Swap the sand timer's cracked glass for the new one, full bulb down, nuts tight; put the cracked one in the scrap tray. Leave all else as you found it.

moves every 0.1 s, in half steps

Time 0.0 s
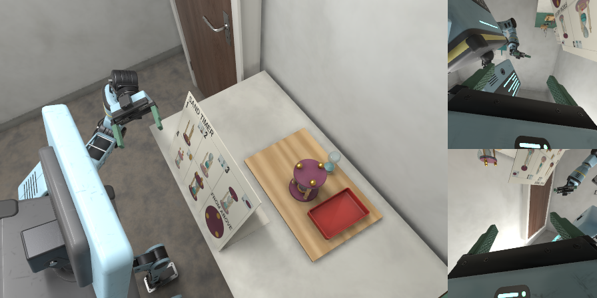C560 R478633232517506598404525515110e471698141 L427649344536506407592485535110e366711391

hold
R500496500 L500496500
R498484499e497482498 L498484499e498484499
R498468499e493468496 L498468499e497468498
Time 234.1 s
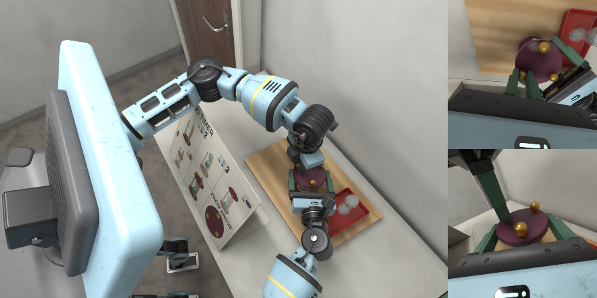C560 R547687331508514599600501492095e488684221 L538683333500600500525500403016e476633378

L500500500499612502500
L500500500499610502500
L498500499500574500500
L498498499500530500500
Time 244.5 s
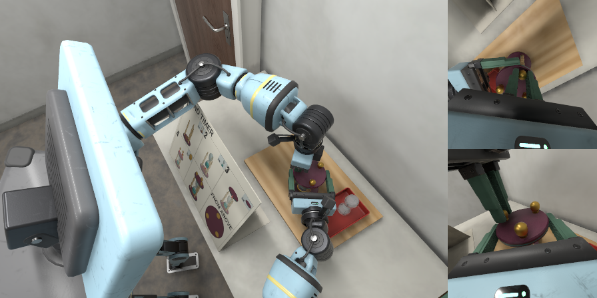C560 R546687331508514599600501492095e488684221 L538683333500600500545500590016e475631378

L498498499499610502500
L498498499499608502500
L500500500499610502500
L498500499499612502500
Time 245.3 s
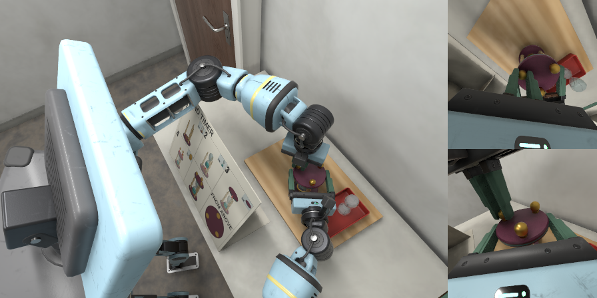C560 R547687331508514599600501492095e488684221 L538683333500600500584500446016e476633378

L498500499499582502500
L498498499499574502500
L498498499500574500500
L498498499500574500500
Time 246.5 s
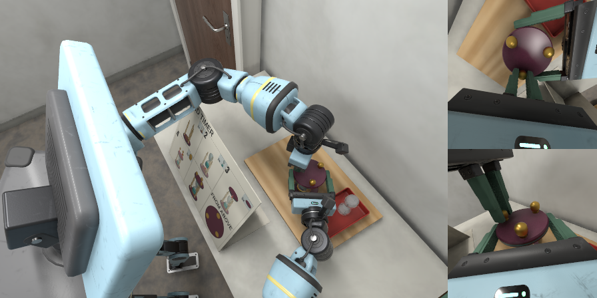C560 R547687331508514599600501491095e488684220 L538683333500600500451500413016e476635378

L498498499500500500514
hold
hold
hold
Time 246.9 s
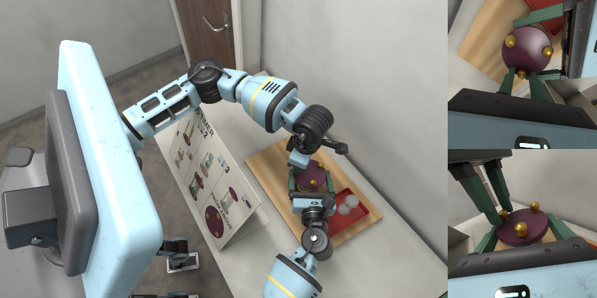C560 R547687331509514599600501491095e488684221 L538683333500600500451500413030e476635378

R500500500500500500515
L502490501
L501476503500498500506
R498498490 L496454500498478495500
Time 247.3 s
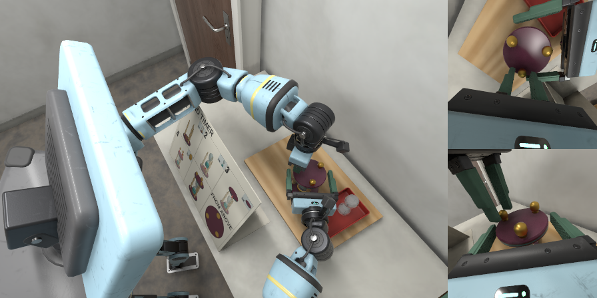C560 R547687331509514599600500491110e488684221 L538681333500600500452500412036e476634378

R497496476 L491436500498450486511
R496494455 L480432499495428479500e470462532
R494492438 L470438500490416477500
R494482429 L462444503485410477511
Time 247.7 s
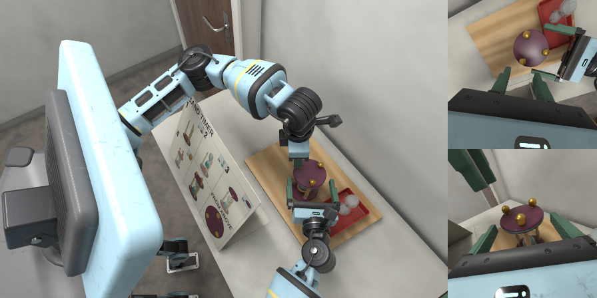C560 R546686321509514599600500491110e489686211 L534667333515599499500499400047e470627384

R495468427 L459448501481410476500
R495456427 L456448502478410477509
R494448429 L454450501472412476500e454480537
R495444436 L454454501469416477503
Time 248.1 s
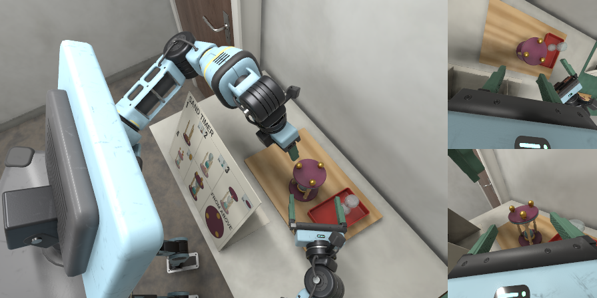C560 R545677305509514599600500491110e489683194 L525655333534594499560477424067e460623393

R495456457 L463466501474438484500
R499470475 L479478501482462491500
R501488489 L492492503493482496500
hold
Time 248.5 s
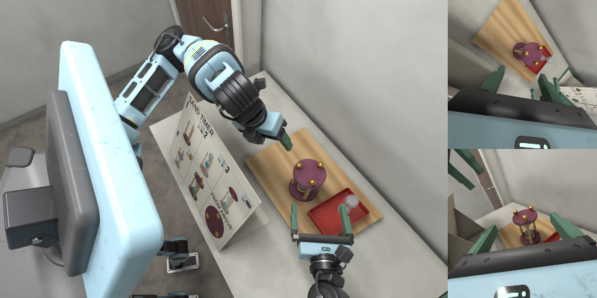C560 R544670299509514599600500491110e489680188 L519650333542591499579463451070e455621396

L500500500500500500500
R500500500
hold
hold
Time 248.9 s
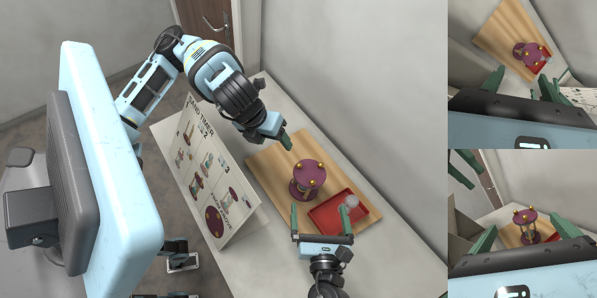C560 R544670299509514599600500491110e489680188 L519650333542591499579463451070e455621396

hold
hold
hold
hold
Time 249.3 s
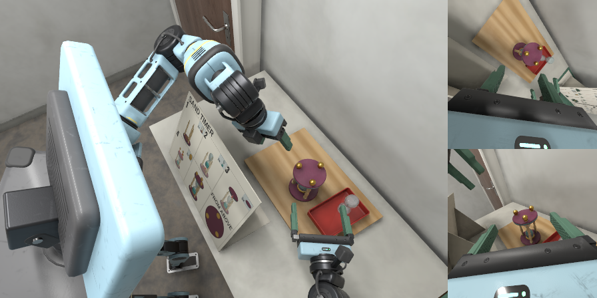C560 R544670298509514599600500491110e489680188 L519650333542591499579463451070e455621396

done
